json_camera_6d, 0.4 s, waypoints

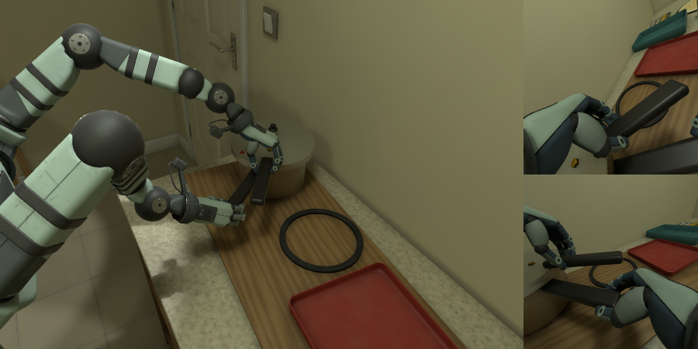R -72 72 872, 29 -3 96, 91 33 -26, 26, tips 13 23 104, 17 61 105, 3 63 106, -10 53 102. L 12 -14 901, 8 90 43, -99 2 12, 27, tips 11 -15 104, 18 -53 104, 4 -55 105, -10 -56 102. Base. Camera 712, 0 -79 -62
{"right": {"position": [-0.072, 0.072, 0.872], "rotation": [0.305, -0.945, -0.119, 0.909, 0.326, -0.261], "gripper": 0.026, "thumb": [0.013, 0.023, 0.104], "index": [0.017, 0.061, 0.105], "middle": [0.003, 0.063, 0.106], "ring": [-0.010, 0.053, 0.102]}, "left": {"position": [0.012, -0.014, 0.901], "rotation": [-0.099, 0.435, -0.895, -0.992, 0.025, 0.122], "gripper": 0.027, "thumb": [0.011, -0.015, 0.104], "index": [0.018, -0.053, 0.104], "middle": [0.004, -0.055, 0.105], "ring": [-0.010, -0.056, 0.102]}, "base": [0.000, 0.000, 0.000]}

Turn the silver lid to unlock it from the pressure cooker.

{"right": {"position": [-0.074, 0.073, 0.872], "rotation": [0.306, -0.945, -0.118, 0.909, 0.327, -0.259], "gripper": 0.011, "thumb": [0.016, 0.050, 0.092], "index": [0.017, 0.038, 0.097], "middle": [0.004, 0.046, 0.100], "ring": [-0.010, 0.053, 0.102]}, "left": {"position": [0.060, -0.016, 0.904], "rotation": [0.185, 0.430, -0.884, -0.972, 0.214, -0.099], "gripper": 0.011, "thumb": [0.018, -0.053, 0.090], "index": [0.017, -0.040, 0.100], "middle": [0.004, -0.049, 0.102], "ring": [-0.010, -0.053, 0.101]}, "base": [0.000, 0.000, 0.000]}
